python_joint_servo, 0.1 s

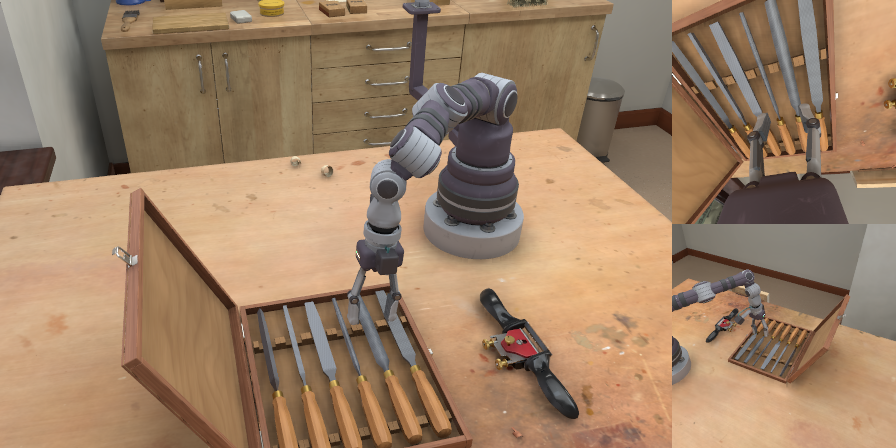R joints -37 72 58 34 82 33 70, 256 256 85, 9 7 -99, -100 -1 -9, 38. Camera 439 854 648, -18 -81 -56, -98 22 0
arm.servo_j([-0.649, 1.252, 1.005, 0.594, 1.424, 0.582, 1.213])
arm.gripper.move(0.038)

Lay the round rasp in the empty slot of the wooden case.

arm.servo_j([-0.506, 1.146, 1.214, 0.898, 1.473, 0.468, 1.354])
arm.gripper.move(0.060)
